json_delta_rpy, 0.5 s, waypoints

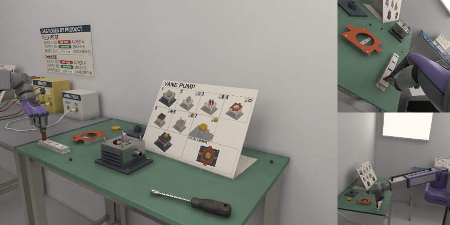R 551 266 884, 0 0 -100, 16 -99 0, 0, tips 15 40 122, 17 56 121, 6 35 82, -8 29 68, -17 30 59. Base. Camera 193 -888 1235, 67 70 -25, 72 -69 -1

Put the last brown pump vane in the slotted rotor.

{"arm": {"position": {"x": -0.1, "y": -0.2, "z": 38.8}, "thumb": {"thumb_x": 0.9, "thumb_y": 10.9, "thumb_z": -4.0}, "index": {"index_x": 0.9, "index_y": -6.6, "index_z": -1.7}, "middle": {"middle_x": 1.0, "middle_y": -1.2, "middle_z": -4.4}, "ring": {"ring_x": -0.9, "ring_y": -0.5, "ring_z": -5.0}, "little": {"little_x": -0.1, "little_y": 1.2, "little_z": -2.6}}}
